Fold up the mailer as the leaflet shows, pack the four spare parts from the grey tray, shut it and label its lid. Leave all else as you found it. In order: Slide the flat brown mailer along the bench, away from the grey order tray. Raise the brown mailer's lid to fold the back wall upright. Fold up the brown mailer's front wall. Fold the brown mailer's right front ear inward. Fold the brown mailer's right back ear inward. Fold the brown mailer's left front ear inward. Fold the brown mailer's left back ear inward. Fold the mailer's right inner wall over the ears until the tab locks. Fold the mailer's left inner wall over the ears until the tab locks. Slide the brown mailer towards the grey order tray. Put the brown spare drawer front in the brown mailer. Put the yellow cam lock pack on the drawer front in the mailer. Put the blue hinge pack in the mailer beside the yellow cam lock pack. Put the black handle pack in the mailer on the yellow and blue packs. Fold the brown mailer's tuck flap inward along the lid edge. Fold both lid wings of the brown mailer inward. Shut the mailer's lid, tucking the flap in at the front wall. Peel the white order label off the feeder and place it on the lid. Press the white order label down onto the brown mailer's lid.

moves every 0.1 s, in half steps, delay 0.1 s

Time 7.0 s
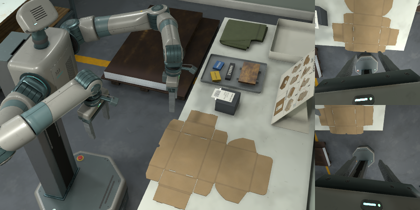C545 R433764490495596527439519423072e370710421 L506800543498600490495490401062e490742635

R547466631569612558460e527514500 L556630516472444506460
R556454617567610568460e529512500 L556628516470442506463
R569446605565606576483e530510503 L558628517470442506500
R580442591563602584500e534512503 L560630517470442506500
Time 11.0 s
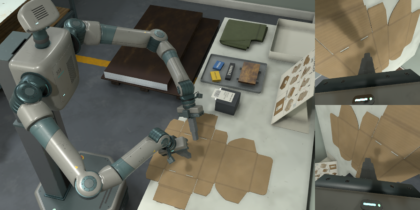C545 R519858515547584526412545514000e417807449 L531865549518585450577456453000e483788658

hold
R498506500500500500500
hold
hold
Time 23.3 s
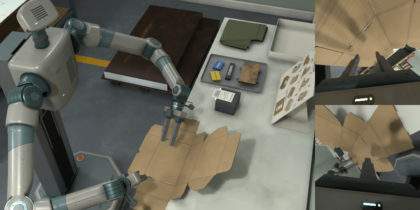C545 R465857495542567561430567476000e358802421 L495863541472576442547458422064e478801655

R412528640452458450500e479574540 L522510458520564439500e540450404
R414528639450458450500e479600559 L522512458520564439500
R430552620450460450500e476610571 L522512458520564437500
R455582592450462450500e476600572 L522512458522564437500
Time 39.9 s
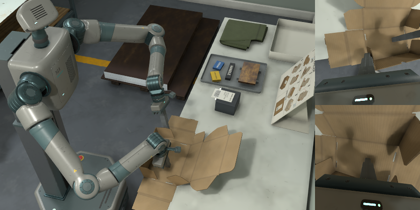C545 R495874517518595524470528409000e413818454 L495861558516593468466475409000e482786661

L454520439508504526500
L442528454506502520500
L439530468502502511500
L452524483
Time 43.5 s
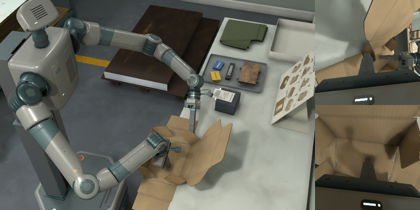C545 R495874517518596524470528409000e413818454 L523858549491567427472428437000e477800663

L484530425508498493500
L498536436506498493500
L509538449
L515534462
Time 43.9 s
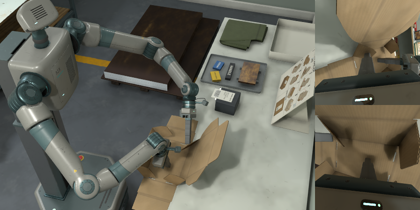C545 R495874517518595524470528409000e413818454 L520863537494570429470431434000e478801654

L511522478
L502492498
L491444523
L488406546e508446565
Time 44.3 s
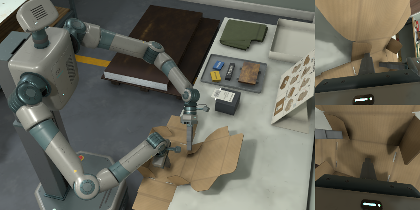C545 R495874517518595524470528409000e413818454 L522865534495571429470432434000e479802653

L493388570
L494404572505512495500
L487438557516538485500
L478468536526564475500
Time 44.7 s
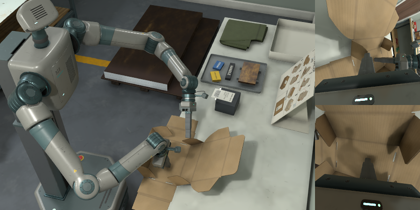C545 R495874517518595524470528409000e413818454 L520849545495572431466433434000e480791664

L471486520532580468500
L470492516533584464500
L471494518534584465500e533442436
L471494518535584463500
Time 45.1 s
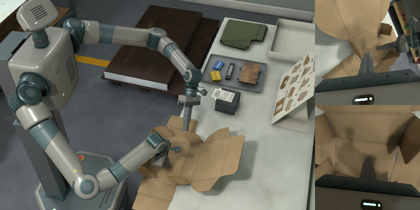C545 R495874517518595524470528409000e413818454 L516846549483584449429454448000e485783655

L471494518535586463500
L471494518535586463500
L469494518534584465500
L469494518534584465500
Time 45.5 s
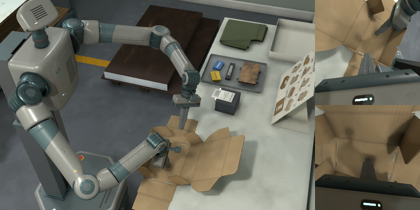C545 R495874517518595524470528409000e413818454 L511845552484596475403480484000e489774646

L471494518534584465500e514448448
L476494515529572470500
L486496509519546480500
hold
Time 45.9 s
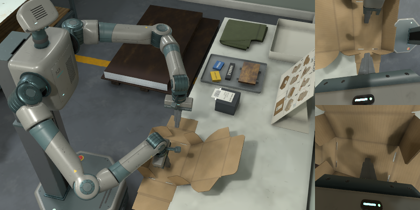C545 R495874517518595524470528409000e413818454 L507844555498600498404499527000e490767639

hold
L500500502
hold
L500500500500500500540
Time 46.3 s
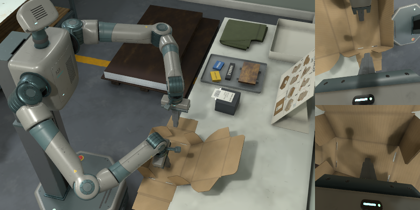C545 R495874517518595524470528409000e413818454 L506844555500600500405500532000e490767638

L500500500500500500540
L500500500500500500540
L500500500500500500540
L500500500500500500540
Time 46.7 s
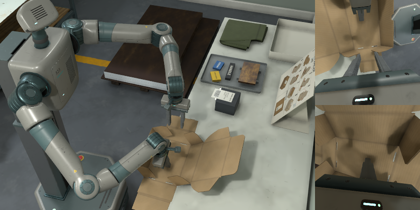C545 R495874517518595524470528409000e413818454 L506844555500600500405500532070e490767638

L500500500500500500540
L500500500500500500531
hold
L502500498502500502500
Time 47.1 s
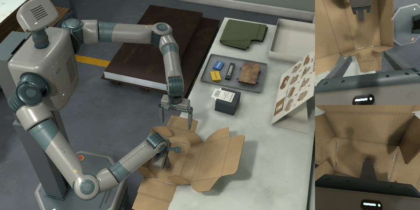C545 R495874517518595524470528409000e413818454 L506844555500600500405500532126e490767638

L526510492504500511500
L555520482508500520500
L562530481507500522500
L542534487
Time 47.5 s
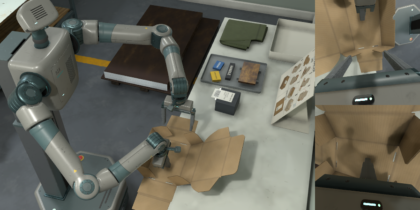C545 R495874517518595524470528409000e413818454 L511846554493600503406493532126e490769630

L511528496
L489514506
L473506510498500498500
L464508513498500498500
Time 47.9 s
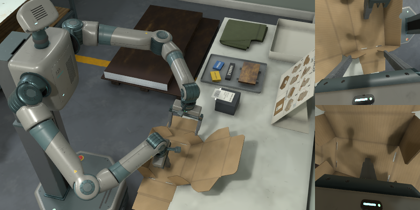C545 R495874517518595524470528409000e413818454 L514849553490599504406489532126e490771629

L460514514497500493500
L458520515497500487500
L464522513495500487500
L475518509
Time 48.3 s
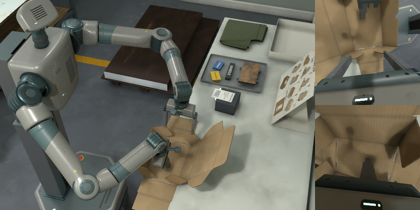C545 R495874517518595524470528409000e413818454 L508850555497600502405496532126e490771636

hold
hold
L496510501
L496510501502500502500
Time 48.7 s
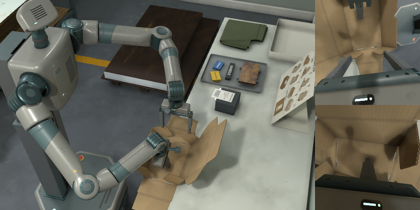C545 R495874517518595524470528409000e413818454 L506851556500600500405500532126e490772638

hold
hold
R493474492506500499500 L495512495500500500492
R491422484515498499500e488470462 L494516490
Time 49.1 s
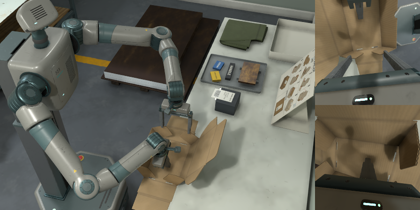C545 R495873517518595525470529409000e413818454 L506851556500600500405500532124e490772638

R488372471521498497500e484452443 L493518486500500498500
R482348459524498495500 L489518485500500500492
R464372433523498497500 L487520487
R447406404523498497500 L490522488498500500492
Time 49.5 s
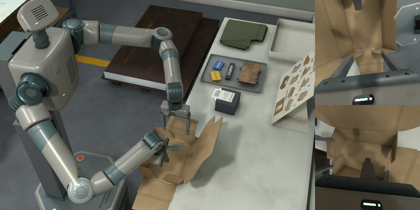C545 R492852510520591536472541413000e408810443 L506851553501600500405501532109e490772636

R435440379523498497500 L490524488e499510485
R425466367525498497500 L490526488500500498492
R419498367525498497500 L490530488
R413526374525498497500 L492530490500500500492
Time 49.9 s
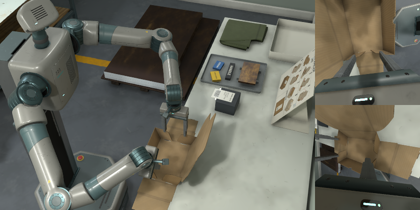C545 R480845489521585549474553419000e388805428 L505852550502600500405502532092e490772633

R409550382523498497500 L492534492
R408562387523498497500 L493532494498500500491
R408568389523498497500
R408572389523498497500 L497526503
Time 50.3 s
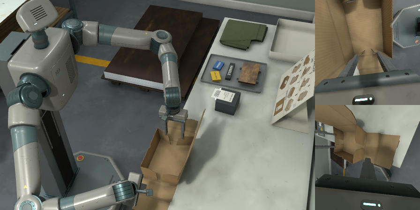C545 R464854470522576561476565428000e365803422 L504854547503600499405503532073e490773632

R412578397517500498500 L496524507502500500500
R421590411511500498500
R456608459
R491618504
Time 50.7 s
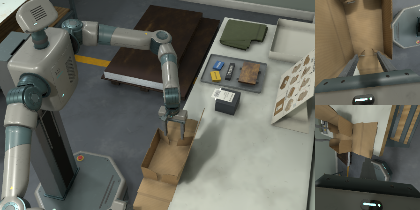C545 R451869454523570567477571433000e353804421 L504854547503600498405504532073e490773632

R510592529
hold
R504516509
hold
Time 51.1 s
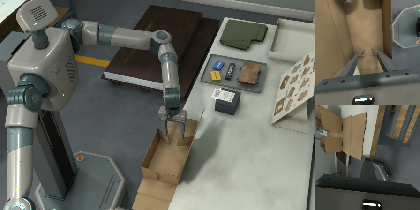C545 R452881457523570567477571433000e356811425 L504854547503600498405504532073e490773632

hold
hold
R506498518
R510496529
R508484528
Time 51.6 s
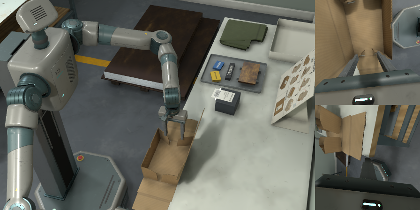C545 R453881459523571567477571433000e356811426 L504854547503600498405504532073e490773632

R504466517
R507430516
R513400523e503456476
R525380542
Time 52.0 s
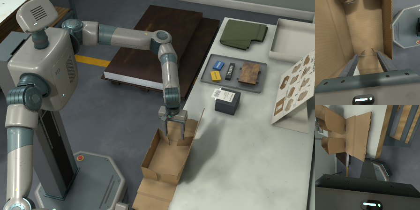C545 R454874462523571567477571433000e356807423 L504854547503600498405504532073e490773632

R538380560
R549392574
R555410578
R542442559
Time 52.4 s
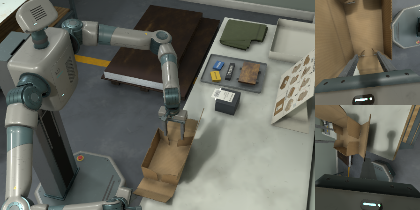C545 R461855471523571566477570433000e362803422 L504854547503600498405503532073e490773632

R523470534
hold
hold
R502498502
